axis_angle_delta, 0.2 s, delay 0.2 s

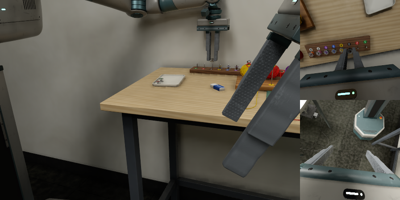R 639 -368 142, -47 2 -88, 8 100 -2, 128. L 658 519 64, -1 0 -100, -95 31 1, 20. Base. Camera 593 -671 289, -18 93 -33, 98 17 -6

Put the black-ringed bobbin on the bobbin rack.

right position: 0.0 0.0 0.0; rotation: 0.72 0.65 -0.24 0.1
left position: 0.2 0.1 -0.5; rotation: 0.66 -0.75 -0.07 0.3; gripper: 1.6
base: 0.0 0.0 0.0
